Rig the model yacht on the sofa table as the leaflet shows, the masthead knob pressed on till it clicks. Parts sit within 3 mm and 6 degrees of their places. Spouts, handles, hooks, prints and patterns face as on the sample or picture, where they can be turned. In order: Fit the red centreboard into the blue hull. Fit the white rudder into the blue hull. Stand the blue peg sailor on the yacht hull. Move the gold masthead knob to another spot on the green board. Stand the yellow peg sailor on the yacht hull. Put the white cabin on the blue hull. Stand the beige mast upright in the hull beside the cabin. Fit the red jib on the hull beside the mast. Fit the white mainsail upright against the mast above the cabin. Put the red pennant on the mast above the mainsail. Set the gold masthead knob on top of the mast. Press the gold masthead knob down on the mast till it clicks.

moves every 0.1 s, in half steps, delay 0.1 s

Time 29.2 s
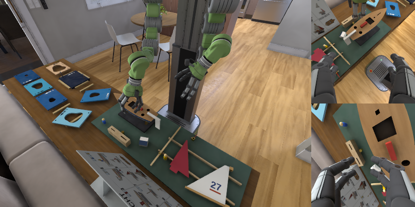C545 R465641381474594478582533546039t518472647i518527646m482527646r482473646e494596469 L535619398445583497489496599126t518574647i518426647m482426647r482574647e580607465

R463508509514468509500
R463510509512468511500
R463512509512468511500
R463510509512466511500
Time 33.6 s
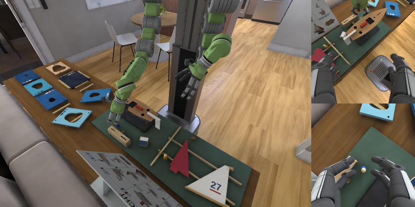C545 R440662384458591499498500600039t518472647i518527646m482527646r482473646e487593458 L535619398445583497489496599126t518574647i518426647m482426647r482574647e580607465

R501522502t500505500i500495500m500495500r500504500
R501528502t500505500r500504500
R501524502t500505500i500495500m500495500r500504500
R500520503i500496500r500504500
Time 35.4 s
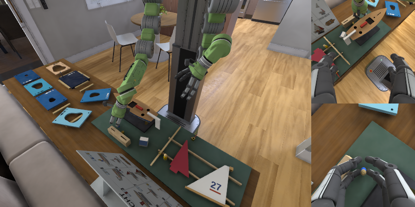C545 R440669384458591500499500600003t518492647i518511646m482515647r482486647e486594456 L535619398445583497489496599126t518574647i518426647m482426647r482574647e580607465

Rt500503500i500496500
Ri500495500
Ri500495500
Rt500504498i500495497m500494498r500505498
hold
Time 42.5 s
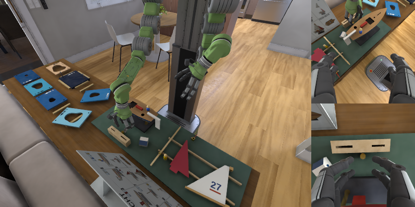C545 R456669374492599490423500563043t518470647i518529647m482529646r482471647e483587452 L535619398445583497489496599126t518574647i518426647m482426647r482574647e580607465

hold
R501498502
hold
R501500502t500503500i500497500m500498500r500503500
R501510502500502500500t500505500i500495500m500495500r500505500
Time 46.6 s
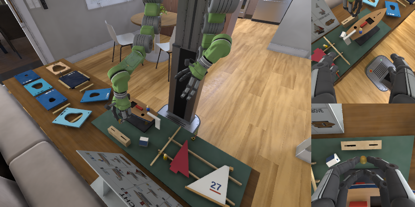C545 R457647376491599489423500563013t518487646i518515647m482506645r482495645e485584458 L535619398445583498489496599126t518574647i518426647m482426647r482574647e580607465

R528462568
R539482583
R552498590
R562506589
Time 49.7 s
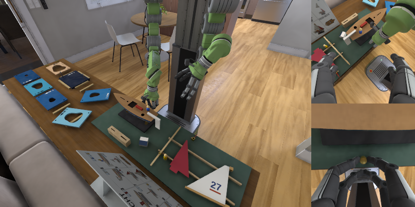C545 R492677417488599492422496563013t518487646i518515647m482506645r482495645e499602498 L535619398445583497489496599126t518574647i518426647m482426647r482574647e580607465

hold
R498500501500500500500
R498498501
hold
R500500500t500507497i500489496m500491496r500509496 L499502496t500494500i500506500m500506500r500494500
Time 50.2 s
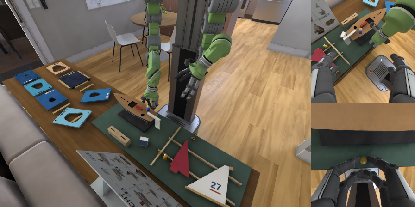C545 R492677417488599492422496563013t518487646i518515647m482506645r482495645e499601498 L535619399445583497489496599126t518574647i518426647m482426647r482574647e580607465

R501502502t500499500i500499500m500499500r500501500 L495506486500496500500t500489500i500511500m500511500r500489500
R501502502i500501500m500501500r500499500 L490514474500492497500t500489500i500512500m500512500r500488500
Rt500499500i500502500m500501500r500499500 L484522461500490497500t500491500i500511500m500511500r500489500
R500502500t500499500i500502500m500502500r500498500 L478530445500486497500t500494500i500511500m500511500r500489500
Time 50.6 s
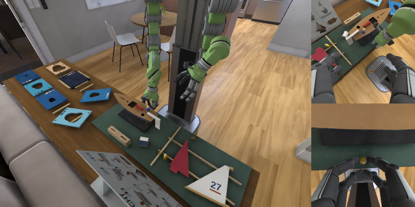C545 R492677417488599492422496563017t518485647i518517647m482508646r482493646e499601498 L533622393446584495485496599105t518561647i518440647m482440647r482560647e580610460

Rt500497500i500502500m500502500r500498500 L473536433500482497500t500495500i500511500m500511500r500489500
R500498500t500492500i500507500m500513500r500487500 L472538426500480494500t500495500i500511500m500511500r500489500
R500492503t500489500i500510500m500517501r500483501 L471540422500480494500t500493500i500511500m500511500r500489500
R500482503t500493500i500507500 L471540422499478496500t500492500i500511500m500511500r500489500
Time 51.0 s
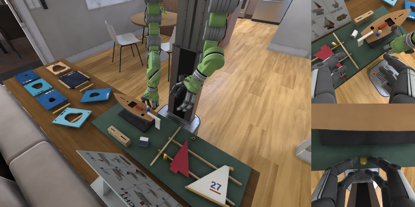C545 R492677417488599492422496563031t518477647i518524647m482518646r482483646e499601498 L527631377450586489471495596084t518554647i518453647m482453647r482547647e578613448

R500468500i500503500m500508500r500491500 L471540422499478496500t500491500i500511500m500511500r500488500
R496452498500498500500 L469540423499478496500t500491500i500512500m500512500r500488500
R492438497498494501500 L470542420498478494500t500491500i500512500m500512500r500488500
R488424492497492503500m500501500 L471542422498478494500t500492500i500505500m500505500r500495500
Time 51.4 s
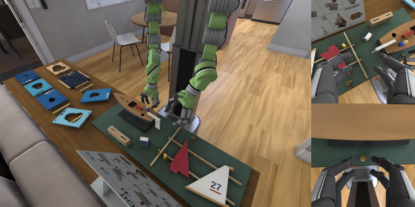C545 R491667416488599491421496561037t518474647i518527647m482525646r482474646e499599499 L521640359456588482457497590059t518542647i518467647m482467647r482533647e574614437

R484414488495488504500 L471540422499480496500t500489500i500505500m500505500r500495500
R476408481494484505500 L469540423499480496500t500488500
R469408477492482507500 L471542424499480496500t500492498i500515496m500515496r500485496
R464410471492482507500 L473544430499480496500t500498500i500502500m500502500r500499500
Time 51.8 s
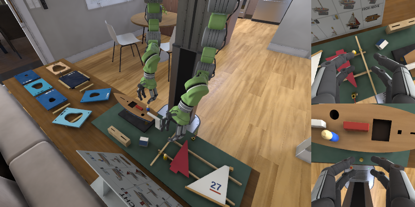C545 R486648412486598485415496552037t518474647i518527647m482526646r482474646e499594498 L514649342462590477444498583039t518529647i518474646m482474646r482526646e568612425

R460416463491482508500e494462476 L477544438499482496500t500498500e486496475
R453424459491480508500 L480542451499486496500e480496465
R446430454491478508500 L487538464500490497500r500502500
R441438445491480508500e485492449 L493530480499494498500i500499500m500499500e492498485
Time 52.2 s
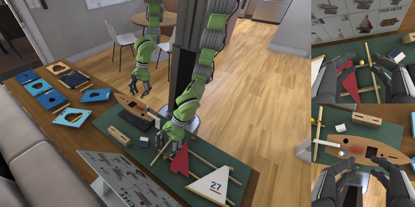C545 R475631403484596477408494539037t518474647i518527647m482526646r482474646e497588492 L510659330468591474436499577038t518527647i518473647m482473647r482527647e564611416

R439450439491480508500e482494444 L496522493497496500500
R436462436491480508500e477490443 L500514500
R433470433491482508500e471488440 Le500502500
R432480432492484507500
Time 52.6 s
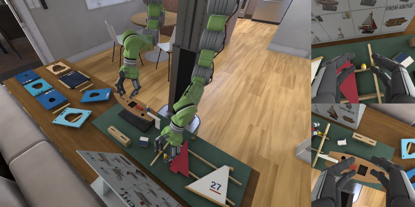C545 R461623388483593469404491526037t518474647i518527647m482526646r482474646e492586479 L510662329468591472434500576038t518527647i518473647m482473647r482527646e563612416

R432488429491484505500
R435496432491486505500 L500500503
R441500440492488507500
R455500455494490505500
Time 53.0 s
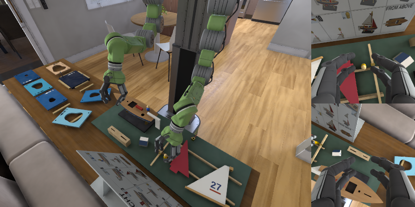C545 R447621373483591463402488516037t518474647i518527647m482526646r482474646e485582467 L510662329468591472434500575038t518527647i518473647m482473647r482527646e564612416

R471500470494494502500
R484500485496496501500
hold
hold
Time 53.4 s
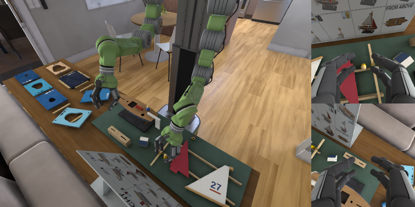C545 R443621369484590460402488513037t518474647i518527647m482526646r482474646e482581463 L510662329468591472434500575038t518527647i518473647m482473647r482527646e564612416

hold
hold
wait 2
R500500503 L500496503
hold
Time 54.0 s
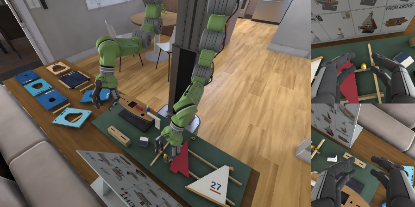C545 R443622369483590460402487513037t518474647i518527647m482526646r482474646e482582463 L510662329468591472434500575038t518527647i518473647m482473647r482527646e564612416

R500500503
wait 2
L500508506t500497500i500503500m500503500r500498500
L501520507t500495500i500506500m500506500r500495500
L501526507t500495500
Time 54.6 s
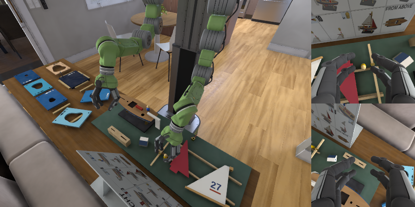C545 R443622369483590460402487513037t518474647i518527647m482526646r482474646e482582463 L510664330468591472434500575035t518525647i518474647m482474647r482526646e564612417

L501524504t500495500i500505500m500505500r500495500
L500518503t500497499i500505498m500505498r500496499
L501512502t500489496i500517494m500517494r500484495
Lt500498499i500503499m500503499r500497499
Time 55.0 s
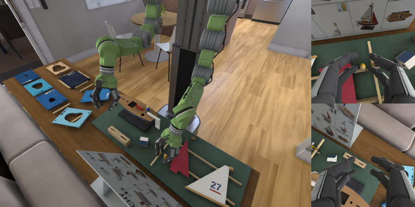C545 R443622369483590460402487513037t518474647i518527647m482526646r482474646e482582463 L510668330468591472434500575022t518519646i518481646m482481646r482520646e564612417

Lt500493498i500510497m500510497r500490497
L500498503t500505503i500492503m500492503r500506503
Lm500491503r500507503
Lt500503502i500495503m500493503r500506503
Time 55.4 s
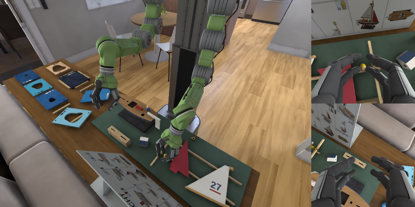C545 R443622369483590460402487513037t518474647i518527647m482526646r482474646e482582463 L510669330468591472434500575014t518516646i518486645m482484645r482516646e564612417

L501500502t500495500i500503501m500499500r500501500
L501502502m500501500
Lt500495500i500505500
Lt500495500i500505500
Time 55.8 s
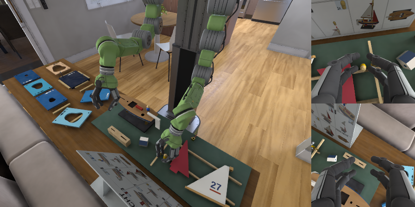C545 R443622369483590460402487513037t518474647i518527647m482526646r482474646e482582463 L510669330468591472434500575011t518513646i518486647m482480647r482519647e564612417

Lt500495500i500505500
Lt500495500i500505500
Lt500495500i500505500
Lt500499500i500501500m500502500r500499500
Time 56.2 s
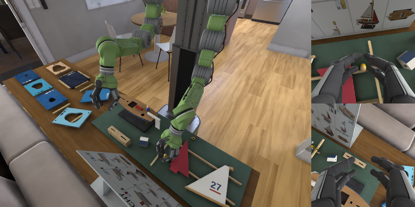C545 R443622369483590460402487513037t518474647i518527647m482526646r482474646e482582463 L510669330468591472434500575000t518507647i518492647m482481647r482519646e564612417

Lt500496498i500506497m500508497r500493498
Lt500498500i500504500m500504500r500497501
Lt500498500i500503500m500504500r500496500
Li500503500m500503501r500497501
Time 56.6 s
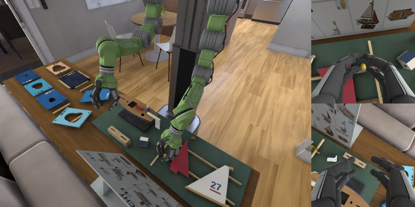C545 R443622369483590460402487513037t518474647i518527647m482526646r482474646e482582463 L510669330468591472434500575000t518506647i518493647m482485646r482515646e564612417

Lm500504500r500495500
Lt500497499i500505498m500502499r500497499
Lt500495498i500508497m500505498r500495498
hold
